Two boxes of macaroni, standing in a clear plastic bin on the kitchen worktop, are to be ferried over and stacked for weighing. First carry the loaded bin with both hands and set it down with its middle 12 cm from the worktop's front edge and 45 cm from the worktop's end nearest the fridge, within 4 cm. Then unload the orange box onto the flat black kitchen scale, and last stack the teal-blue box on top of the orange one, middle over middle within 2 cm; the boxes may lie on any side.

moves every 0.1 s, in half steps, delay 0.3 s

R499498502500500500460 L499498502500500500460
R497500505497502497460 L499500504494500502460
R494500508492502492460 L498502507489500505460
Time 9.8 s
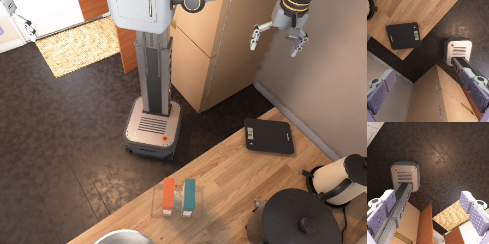C558 R369648422500600500401500516106e369577503 L574623392500600500401500516106e573587471

R494504508484504486460 L495510504478502510460
R497508505478504481460 L489518497471502514460
R503514497475506476460 L480528481465502516460
R513518488474504474460 L473536464465502514466
R521520478476502474460 L466542445465502514500
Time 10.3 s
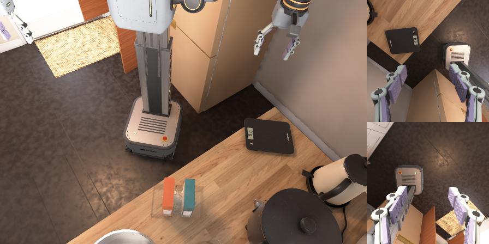C558 R368648423506600494402507518066e363582507 L574624392496600492401498517068e576590474

R529520469478500473470 L458544433465502514500
R535518463480500472500 L454540424465502516500
R544516463479500471500e453676453 L450534419463500515500e520630438
R550514457479498469500e468694432 L451528414463500515500e502652412
R561512445478496465500e488706408 L449520406462498513500e479666389
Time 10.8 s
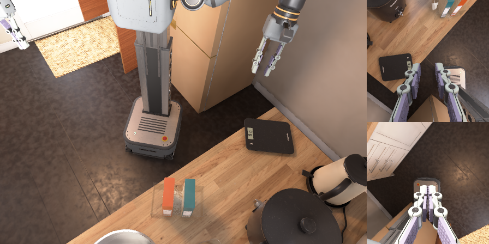C558 R373653417527593474407532516000e341616511 L566634380483591463403490520026e591618472

R568510433479496462500e518680395 L450514396466498512500e454650380
R574506425480496460500 L454508390470496511500
R579502418482494459500 L463502390473494508500
R582498415484494459500 L470496392476492505500
R585494410486492458500 L474490393480492502500
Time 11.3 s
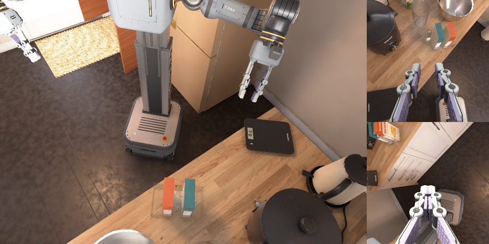C558 R386656404551577461419558507000e340657492 L555639358475577441404486523026e585650449

R585492405488494458500 L476488393485492500500
R584494399491494459500 L476482394489490499500
R583494398494496462500 L473478396493488496500
R582494400497498466500 L466470402496488495500
R581494402498500469500 L459462408500488492500
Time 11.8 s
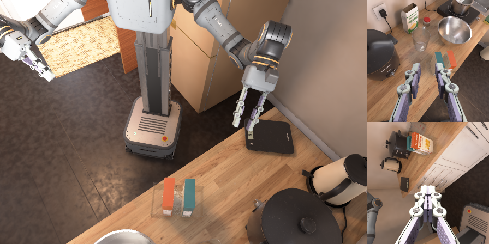C558 R405655383574553458441581497000e363682465 L549637333477567430403486519026e563661426

R581494402498500471500 L454450417502486491500
R581494404498502471500 L447442430505486488500
R581492404499502473500 L448442448507486488500
R584494406499504475500 L455448467507488488500
R586492407500504477500 L471464485
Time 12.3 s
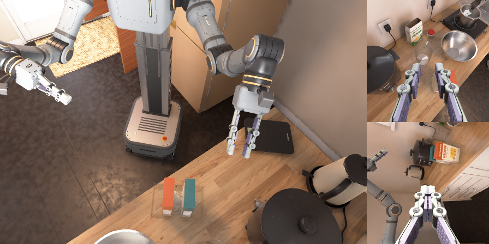C558 R424654360585533460462592495000e387685447 L540628312486568428401491510026e539646410

R589494410502506479500 L487482497
R592492412503508481500
R594494413505510480500 L505500503
R595494417505510480500
R594496420505512480500
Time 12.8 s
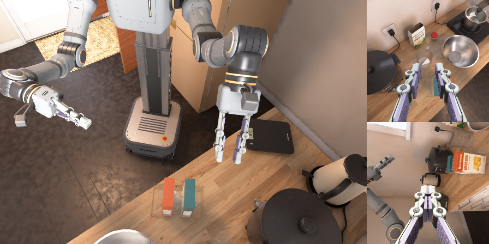C558 R444653339589518459479598497000e404677436 L533621307494571430400496505026e529634408

R584496429503512482500
R569498443504514486500
R542498463504512491500
R516500483
hold
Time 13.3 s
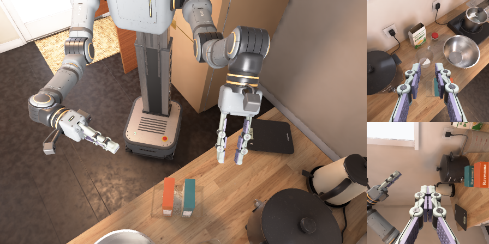C558 R465652322589507454493600502000e415663429 L533621307494571430400496505026e529634408

hold
hold
hold
hold
R498496507
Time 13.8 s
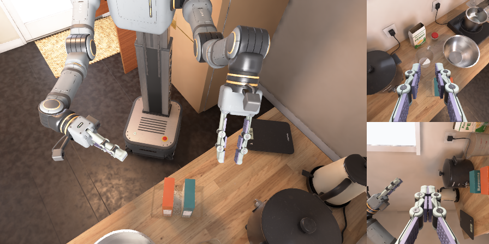C558 R468653319587506451495600503000e416661428 L533621307494571430400496505026e529634408

R496494509 L498496509
R495494512 L496496509
hold
hold
hold
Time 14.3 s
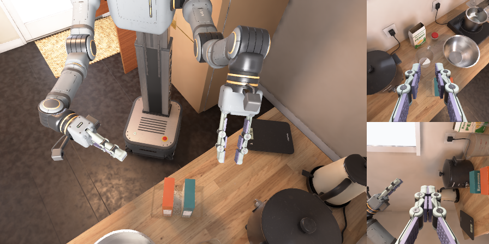C558 R467652319587506451494600503000e416662429 L533621307494571430400496505026e529634408

hold
L497498505
R498504507e496494495 L497504505e496500499
R498512507e496502495 L497512505e496510499
R498524507e496514495 L497524505e496520499
R497534505e496524495 L497534505e496530499
R497542505e497532497 L499542504e498538499
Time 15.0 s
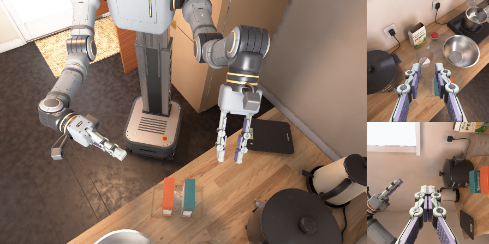C558 R467653320587506451495600503000e416663429 L533621307494571430400496505026e529636408

R497550505e497536497 L499550504e498548501
R498550507e497538497 L499550504e498546501
R500546506e497536497 L497546505e496544499
R498542507e497536497 L497542505e496540499
R498538507e496532495 L495540505e496536499
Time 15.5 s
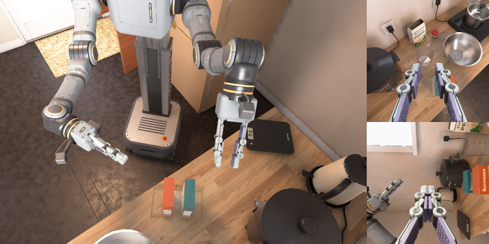C558 R467662320587506451495600503000e416672429 L533631307494571430400496505026e530646408

R498538507e497532497 L497538505e496536499
R497536505e496530495 L497538505e496534499
R499542504e496534495 L499542504e496538499
R499546504e497538497 L499548504e496544499
R500548506e497542497 L497548503e496544499
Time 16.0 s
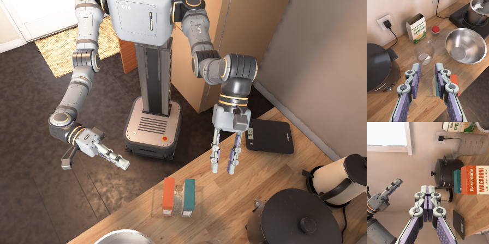C558 R467671320587506451495600503000e416679429 L533640308494571430400496505026e530653408

R498544507e497540497 L497546503e496542499
R498544507e497538497 L497542505e496540499
R498542507e497536497 L497542505e498540499
R498540507e497534497 L499540504e498538499
R498536507e497532497 L499538504e496536499
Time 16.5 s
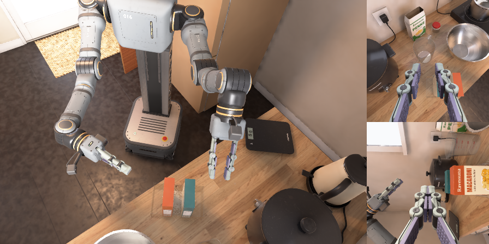C558 R467683320587506451495600503000e416692429 L533651307494571430400496505026e530666408

R499536504e497530497 L499536504e496534499
R499540504e497534497 L497538505e496536499
R497542505e497536497 L497542505e496540499
R498544507e497538497 L497544503e496542499
R498540507e497536497 L497540503e496538499
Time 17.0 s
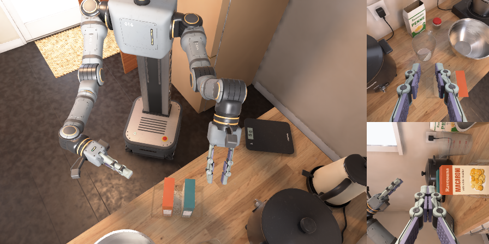C558 R467692320587506451495600503000e416701429 L533660308494571430400496505026e530675408

R500540506e497534497 L499540504e496538499
R499540504e497534497 L499540504e498538499
R499542504e497536497 L499542504e498540499
R497542505e497538497 L497542503e496540499
R497544505e497538497 L497544503e496542499
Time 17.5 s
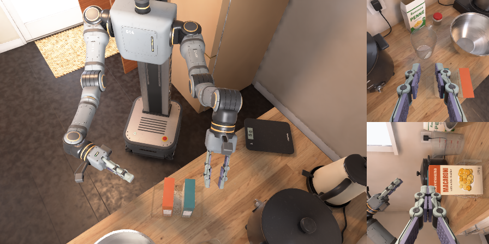C558 R467702320587506451495600503000e416711429 L533670308494571430400496505026e530685408

R498542507e497538497 L497542505e496540499
R498542507e497536497 L499544504e498542501
R500538506e497534497 L499540504e498538501
R499538504e497534497 L499540504e498538499
R499540504e497536497 L497540505e496538499
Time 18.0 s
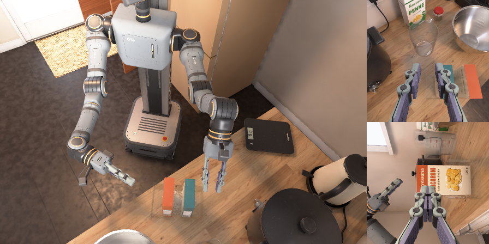C558 R467712320587506451495600503000e416721429 L533680307494571430400496505026e530695408

R497542505e497538497 L497542505e496540499
R497542505e497538497 L497542503e496540499
R497544505e497540497 L499542502e496540499
R499540504e497540497 L499540502e496538499
R499536504e499538496 L499534504e496532499
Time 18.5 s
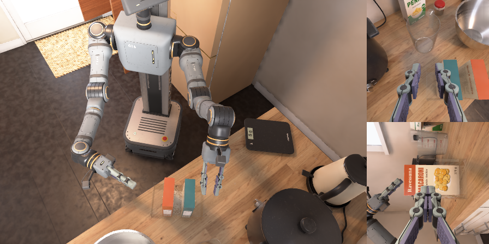C558 R467722320587506451495600503000e416731429 L533690308494571430400496505026e530705408

R500526506e499528496 L499526504e496524499
R498516507e497516497 L497514505e496514499
Re497504497 L497506505
hold
R499498504
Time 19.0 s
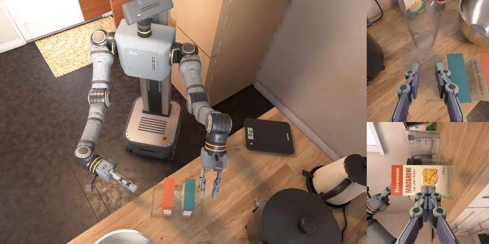C558 R467730320587506451495600503000e416739429 L533698307494571430400496505026e529711408

hold
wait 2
R516498504 L501524502
R534500503 L501552502
R551500502 L502584501
R554500501 L504594499
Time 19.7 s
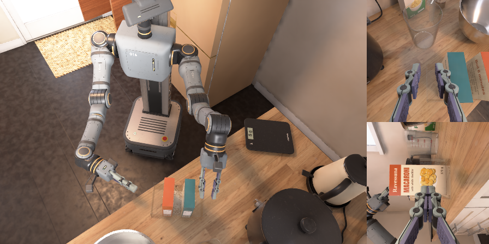C558 R467731320587506451495600503000e416740429 L533699308494571430400496505026e529713408

R548498501 L500588494
R542498503 L499574488
R526498503 L496560485
L497554482
L496544485
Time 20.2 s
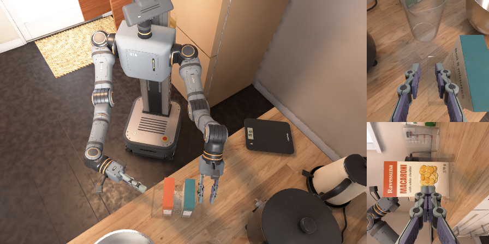C558 R478731319587506451495600503000e422736428 L534717306494571430400496505026e532729409

L496532487
L496518493
hold
hold
L499496504499500498473
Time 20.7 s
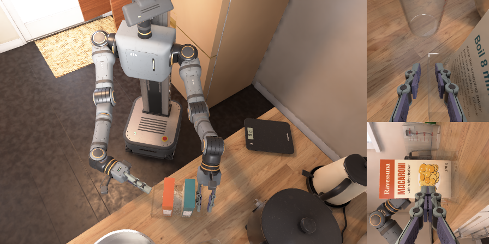C558 R481731319587506451495600503000e422735428 L533728302494571430400496505026e532732410

hold
hold
hold
hold
hold
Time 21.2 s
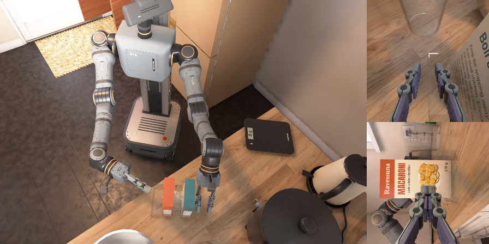C558 R481731319587506451495600503000e422735428 L533728302494571430400497505018e532733410

R500498506
R504498507
R510498506
R514496504
R514494506500498500500 L499494504
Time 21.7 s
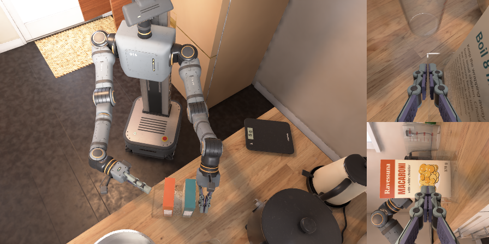C558 R481731319587506451495600503000e423736428 L533728302495571430400498505003e531733410

R513482509 L502482508501498504500
R513466515500496500500 L504466513
R514454521499494498500 L507454523499496504500
R514454527498490499500 L507450533499494502500
R516460529499490498500 L510456537499494502500
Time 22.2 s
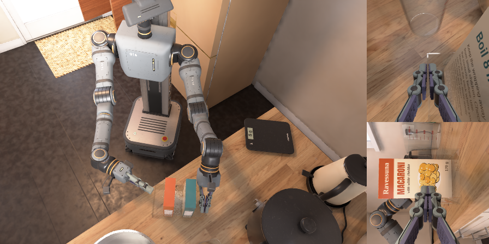C558 R483730319587507452494600503000e423734428 L534728302495572430400498505002e532732410

R515466525500490500500 L509462533499494502500
R512476520500494500500 L505474524
hold
hold
hold
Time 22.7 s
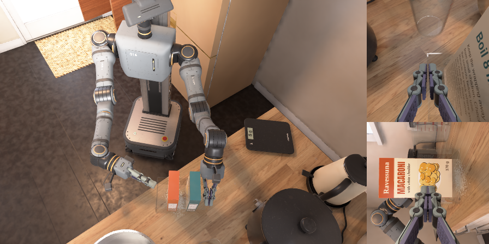C558 R486723322590506457494600503000e424731427 L538720308498571430400498501002e534732410

R512494521499492498500 L507490525501496502500
R525492537499486498500 L519488546501492502500
R535490550500478500500 L532486570499488502500
R541490557498476501500 L537488581499486502500
R542496559498474501500 L538494585499484502500
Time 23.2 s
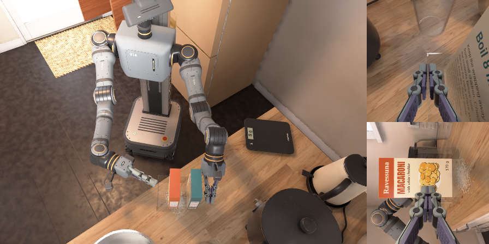C558 R487722324591506460495600503000e424732427 L539720310499571430400498499002e536734411

R541506557499476498500 L538504585501484502500
R537520552499478498500 L534518576501486504500
R534530547500480500500 L528528563501488504500
R525534537500484500500 L519532545501492502500
R516530527 L511528530501494502500
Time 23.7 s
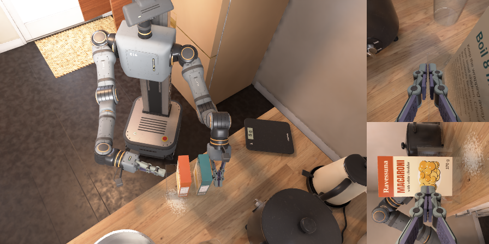C558 R495722334597506476494600501000e427732428 L548720327507571430401498488002e548744419

R509528518499494498500 L504524520
R506524515 L500520515
R506516513 L497512511
R501506510 L498502509
R487500506 L515500508
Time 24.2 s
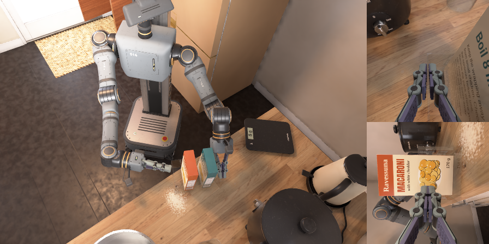C558 R499730339599506485494600501000e428733428 L552727334510571430401498483002e556749426

R471500500 L536500509
R458496497 L559500510
R458496499 L570500513
R471496502 L575500514
L572500513501498502500
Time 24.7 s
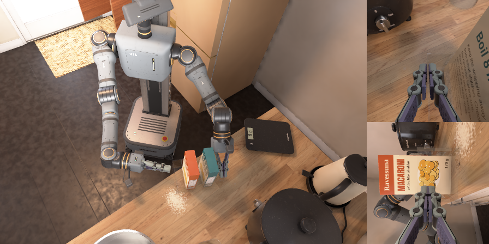C558 R496731339599505485495600501000e426733428 L556728336510571430402498483002e562748430

L560500512
L548500509
L538500510
L533500507
L521500507
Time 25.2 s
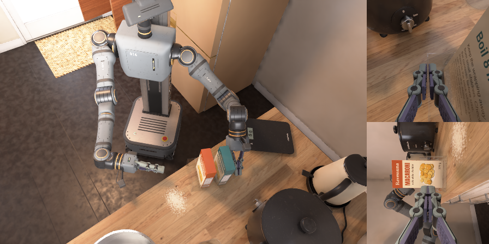C558 R492731339599506485494600501000e424734428 L571728338511571430402498482002e574742438

R499496504 L509500504501500502520
hold
hold
L499496502499500502500
hold
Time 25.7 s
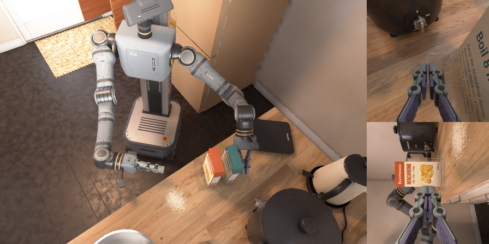C558 R492731339599506485495600501000e424734428 L576728339511571431402498482005e577740441

hold
hold
R499498504 L499498502
hold
hold
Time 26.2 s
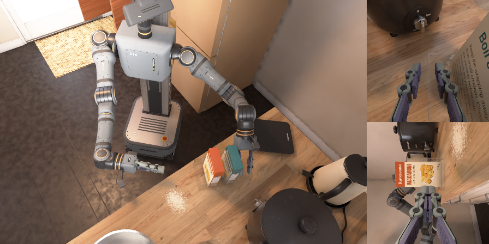C558 R492731339599506485494600501000e424734428 L576728339510571430402497482026e577739441

hold
R476496509 L496474516
R456498512 L495450526
R442498514 L495432533
R446498515 L496432530500500500527
R466498512 L511434524494498500500
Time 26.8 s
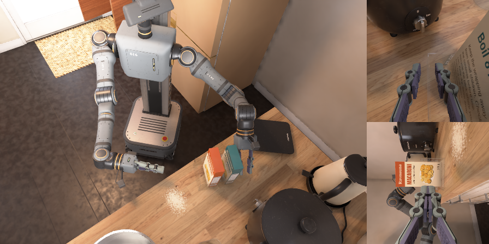C558 R489731339599506485494600501000e423736428 L576725341510571430402496482026e578738441

L527430515484496500500
R497498505 L533412514473494499500
L521394515464494498500
L479394514459496493500
R497496503500500500500 L438412507457498489500
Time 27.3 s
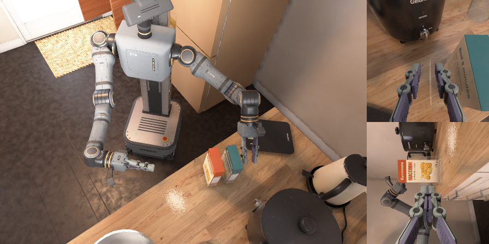C558 R482731340599506485494600501000e421741429 L578712345511567427402495481026e579734441

L399446497459502487500
R499498502 L383474489461504486500
L376498487461504486500
L380508486461504486500
L395510482459502487500
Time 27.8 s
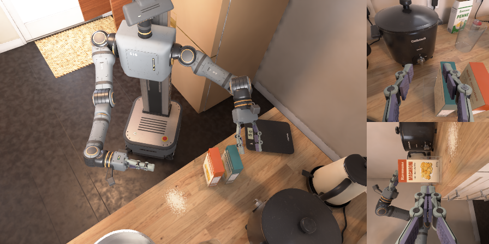C558 R482731340599506485494600501000e420740429 L566693345516539409402497481053e582731445

L417508478457500489500
L446504480462498492500
L468502484471498494500
L485500492482498497500
hold
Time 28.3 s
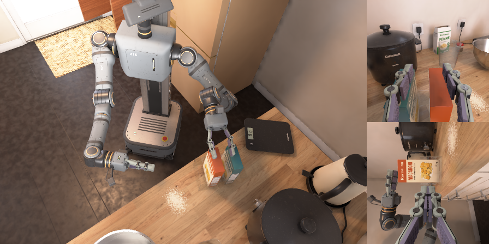C558 R482731340599506485494600501000e421740429 L546695341518511402402500482053e571748439

hold
hold
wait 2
L501496502
R499496502 L500496500
hold
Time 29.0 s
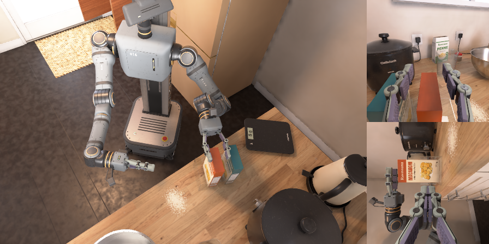C558 R482731340599506485494600501000e421740429 L543696339519500402402500481053e564756438

hold
hold
L497514505
L495532505
L497546505
L499546504
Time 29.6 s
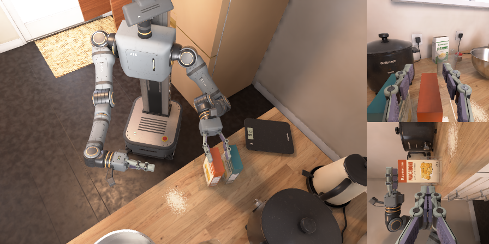C558 R482731340599506485494600501000e421740429 L544696339519500402402500481053e564756438

L499540502
L499532502
L499518502
hold
L499498504
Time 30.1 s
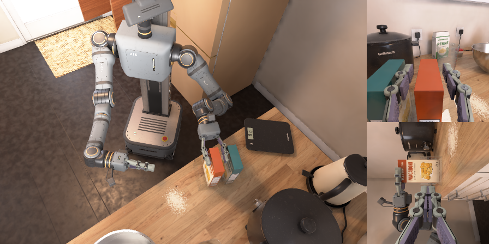C558 R482731340599506485494600501000e421740429 L543706339519500402402500481053e568759445

L499498504500500500480
hold
L499498502
hold
hold
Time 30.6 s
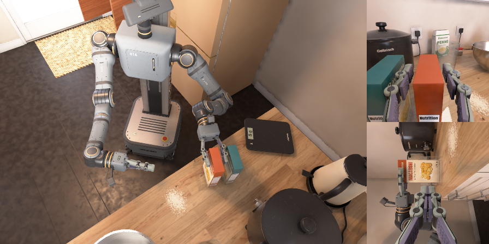C558 R482731340599506485494600501000e421740429 L543707339519500402402500481053e569759446

hold
L499494504
L499480504
L499462504
L499436502
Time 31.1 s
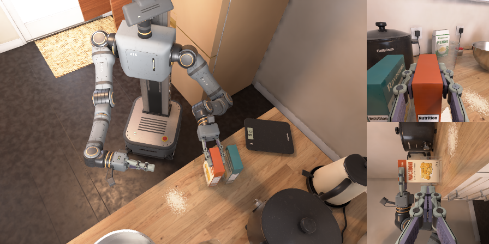C558 R482731340599506485494600501000e421740429 L543707339519500402402500481035e568759446

L497418503
L497404503498500499500
L497404505
L497416505
L499436504
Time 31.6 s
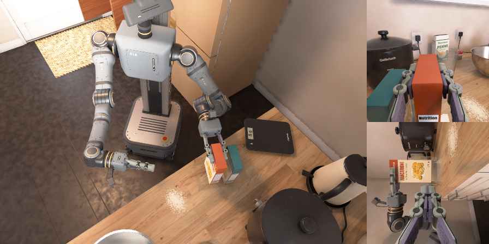C558 R482731340599506485494600501000e421740429 L543694339519501402402500481035e563756437

L499462504
hold
hold
hold
hold
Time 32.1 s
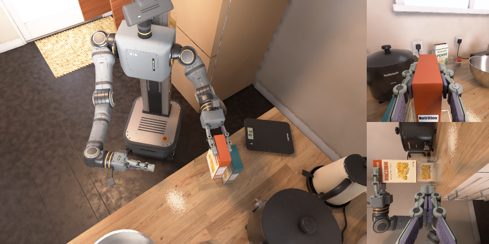C558 R482731340599506485494600501000e421740429 L543682339519500402402500481035e557752428

hold
L497496503
hold
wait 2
L483488528500498500500
L467480553500494500500
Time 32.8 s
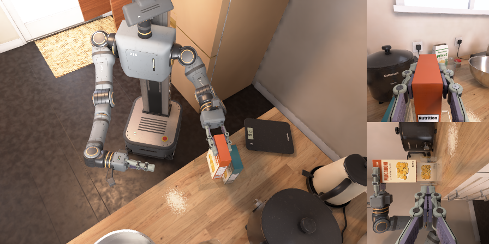C558 R482731340599506485494600501000e421740429 L543682339519500402402500481035e557752428

L458472587498486501500
L466472607498480501500
L492476621498472501500
L520486621500466500500
L547496609501458502500
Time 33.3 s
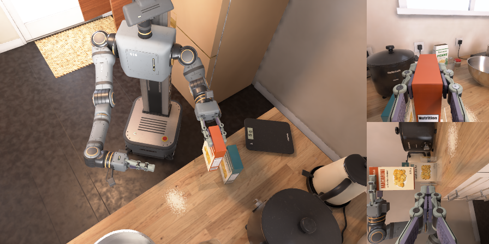C558 R482731340599506485494600501000e421740429 L537679351525499403403500475035e546754424

L564504594499454502500
L574510577499452502500
L580512563499452502500
L583512549501452502500
L584514539501452502500
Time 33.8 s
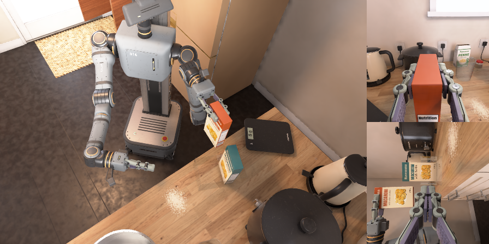C558 R482731340599506485494600501000e421740429 L547678374552499415415500448035e537757422

L583516530501452502500
L584516526501452502500
L585516522501452502500
L586516517500452500500
L587520513500452500500
